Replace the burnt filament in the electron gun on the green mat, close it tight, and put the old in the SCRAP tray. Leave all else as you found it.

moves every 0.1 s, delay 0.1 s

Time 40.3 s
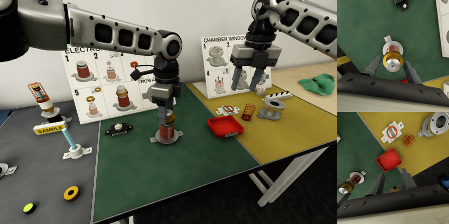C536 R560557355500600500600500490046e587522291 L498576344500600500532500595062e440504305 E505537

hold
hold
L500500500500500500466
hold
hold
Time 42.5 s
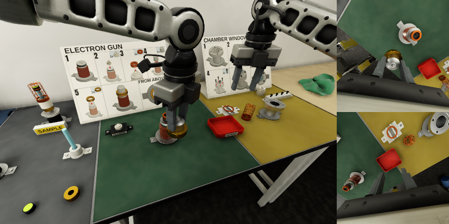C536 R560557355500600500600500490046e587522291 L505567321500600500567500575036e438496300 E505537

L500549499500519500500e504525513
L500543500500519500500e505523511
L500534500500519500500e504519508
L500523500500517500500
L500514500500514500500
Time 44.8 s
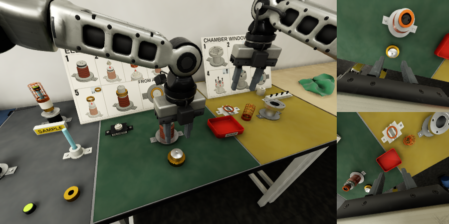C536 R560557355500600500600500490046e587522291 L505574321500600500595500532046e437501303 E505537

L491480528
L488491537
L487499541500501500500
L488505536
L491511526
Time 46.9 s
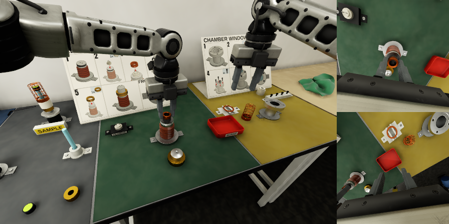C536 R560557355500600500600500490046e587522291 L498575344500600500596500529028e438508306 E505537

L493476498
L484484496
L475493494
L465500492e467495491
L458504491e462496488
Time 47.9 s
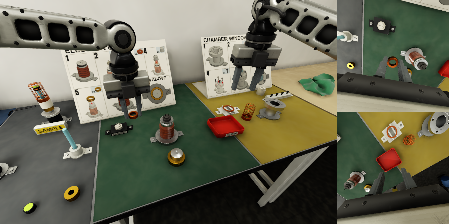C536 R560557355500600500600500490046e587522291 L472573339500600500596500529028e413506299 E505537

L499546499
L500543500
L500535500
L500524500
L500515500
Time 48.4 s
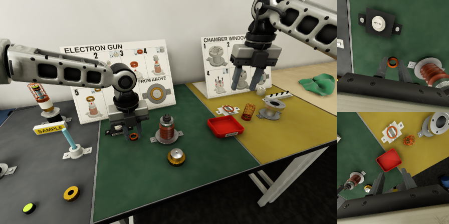C536 R560557355500600500600500490046e587522291 L470594338500600500596500529028e412516302 E505537

L500507500
hold
hold
R491500498500500500497 L500499500500500500516
R480501496 L500498500
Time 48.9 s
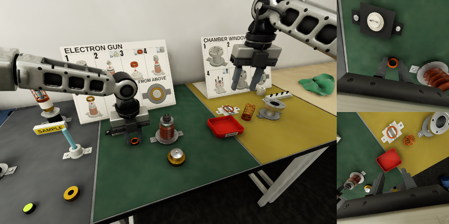C536 R560557355500600500600500490046e587522291 L470600338500600500596500529028e413518303 E505537

R467501494 L500490500
R459501492 L500481500e498489496
R454500491 L498472502e497485494
R453501491 L495467504e496485493
R452501491499500501500 L487471511
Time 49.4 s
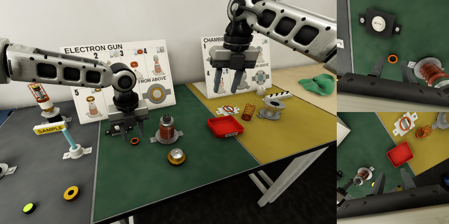C536 R544557353501600500600499490043e580522294 L470594338500600500596500529044e412514302 E505537

R452501490 L479480518
R452501491 L473490523
R453501491 L472498524
R456502492 L475506522
R460506492 L480511518
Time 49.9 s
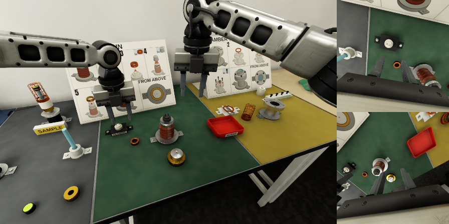C536 R515558347500600499600500490043e564521299 L458582349500600500596500529044e408513299 E505537

R468515494 L487515511
R477523496 L494515505e501504502
R487523498 L499510501
R495519499
R499511499
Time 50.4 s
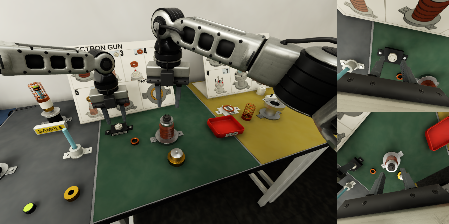C536 R499566345500600499600500490043e554525300 L452589354500600500596500529044e407517300 E505537

L500500500
hold
hold
R500505500 L500507500
R499511500 L500514500
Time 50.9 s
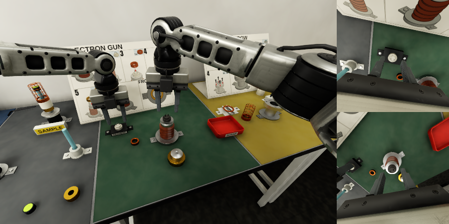C536 R499569345500600500600500490043e554527300 L452589354500600500596500529044e407517300 E505537

R499515500 L499516500
R499514499 L499514499
R499513499 L500509499
R499511499
R500506500
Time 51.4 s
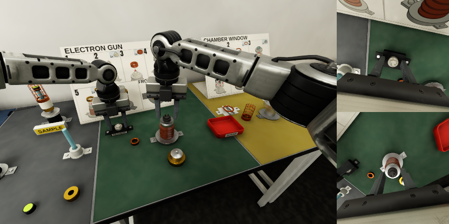C536 R498577344500600499600500490043e555530301 L452596354500600500596500529044e407520301 E505537

R500502500
hold
hold
R500500500500500500479 L500500500500500500478
hold
hold
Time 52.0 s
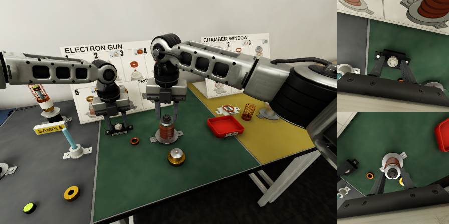C536 R498578344500600500600500490027e555531301 L452596354500600500596500529040e407520301 E505537

hold
R500499500500500500494 L500499500
R500493500 L500493500500500500494
R500486500 L500486500
R500477500 L500475500
R501472500 L500465500e500484495
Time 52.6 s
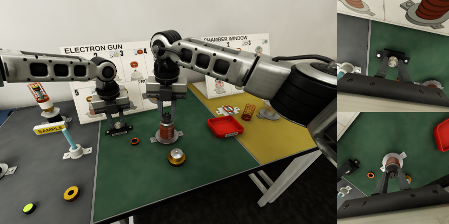C536 R498576344500600500600500490027e555530300 L452594354500600500596500529027e407519301 E505537

R509472501 L502457500e502479494
R518476503 L506454499
R528484506 L518459497
R536493507 L530469494
R544496509 L540482493
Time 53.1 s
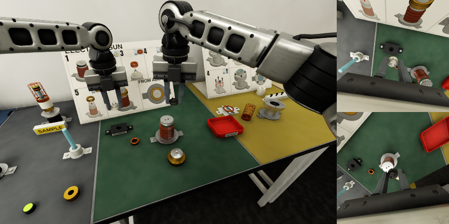C536 R506562346500600500600500490027e559523300 L456571353500600500596500529027e409509299 E505537

R548497509 L546492491e528491509
R550497509 L550499491e532493510
R550497510 L551500491e534496510
R550496510 L548501491e533498508
R550496510 L544502491e531500506
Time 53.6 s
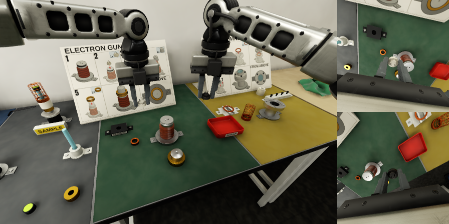C536 R532560350499600500600501490027e576523296 L481566348500600500596500529027e425505303 E505537

R547496509 L535508493e526503506
R543497508 L525516495
R533498506 L514520498
R523499504 L505519500
R511499502 L500512500
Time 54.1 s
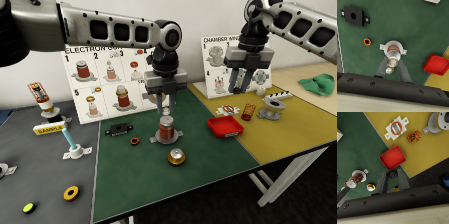C536 R555558354499600500600501490027e586523292 L497571344500600500596500529027e437507306 E505537

R503500501
hold
hold
hold
L500502500
L501504499
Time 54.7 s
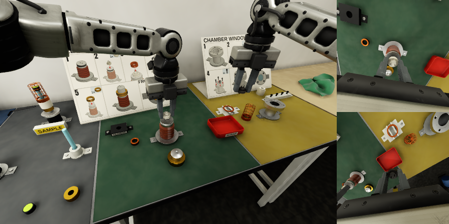C536 R559558355500600500600500490027e587523291 L498575344500600500596500529027e437509307 E505537

L501506499
L500506500
L500506500
L500505500
hold
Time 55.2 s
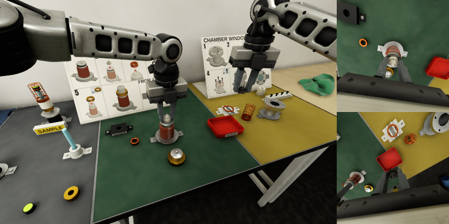C536 R559558355500600500600500490027e587523291 L498578344500600500596500529027e438510307 E505537

hold
L500502500500500500519
hold
hold
L500499500
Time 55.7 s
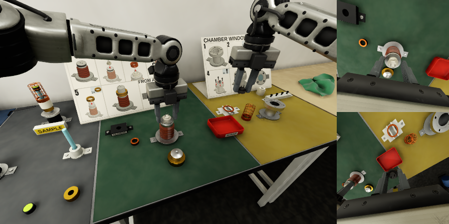C536 R559558355500600500600500490027e587523291 L498579344500600500596500529046e438510307 E505537

L500493500
L500484500
L498476499e499487495
L495471499e497484493
L487474498
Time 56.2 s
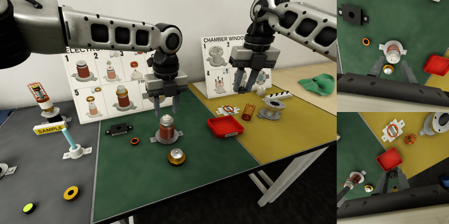C536 R559558355500600500600500490027e587523291 L498571344500600500596500529046e437507306 E505537

L477484495
L467494492
L460500491
L458507491
L461514491e465503488
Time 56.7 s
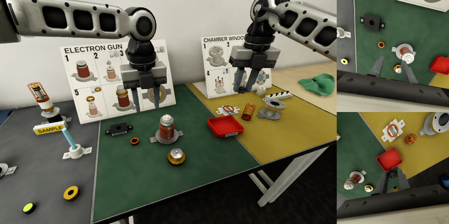C536 R559558355500600500600500490027e587523291 L484565341500600500596500529046e423503302 E505537

L470524493e475507492
L483534496e486513499
L492542499e495517505
L497545500e500518508
L500539499e503516508
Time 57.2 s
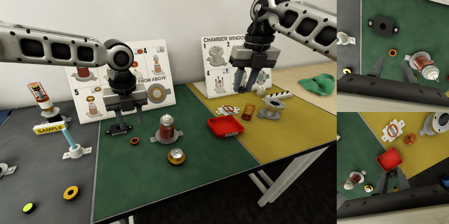C536 R559558355500600500600500490027e587523291 L470583339500600500596500529046e411509299 E505537

R500500500 L500529499e503512506
L500517500
L500507500
hold
hold
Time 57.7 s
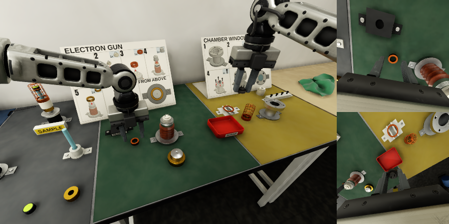C536 R559558355500600500600500490027e587523291 L470594338500600500596500529046e412515302 E505537

L500505500
L500511500
L500513500
L501511500
L501506500
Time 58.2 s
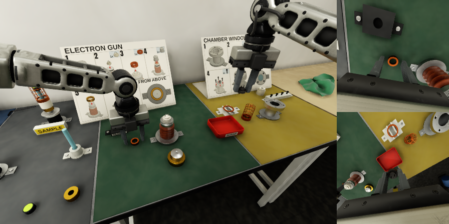C536 R559558355500600500600500490027e587523291 L470598338500600500596500529046e413516303 E505537

L500502500
hold
hold
L500500500500500500475
hold
hold
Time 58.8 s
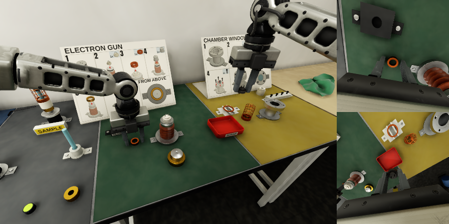C536 R559558355500600500600500490027e587523291 L470600338500600500596500529029e413517303 E505537

hold
L500494500
L500484500
L500470500500500500490
L500459500e497480492
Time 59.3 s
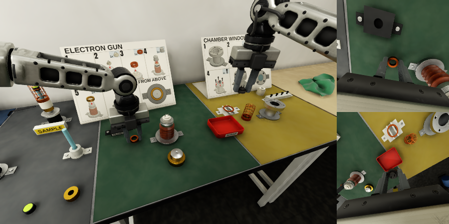C536 R559558355500600500600500490027e587523291 L470595338500600500596500529028e412516303 E505537

L500452500e499477491
L500450500e499480491
L505455501e504482494
L513461503e512484498
L523472506e522488504
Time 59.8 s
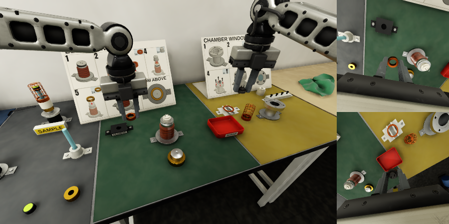C536 R559558355500600500600500490027e587523291 L471569339500600500596500529028e412505298 E505537

L533485508
L540494509
L543498510
L538504509
L529513507
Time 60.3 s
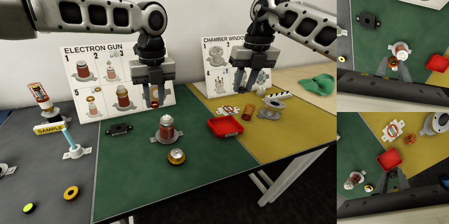C536 R559558355500600500600500490027e587523291 L491563343500600500596501529028e429503303 E505537

L519519505e518508506
L509520502e508506503
L502515500
L499507500
hold
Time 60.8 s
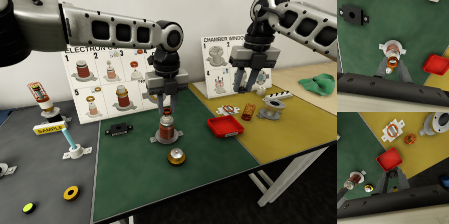C536 R559558355500600500600500490027e587523291 L498572344500600500596500529028e438507306 E505537

L500500500
hold
L500501500
L500503500
L500505500
L500505500
L500504500
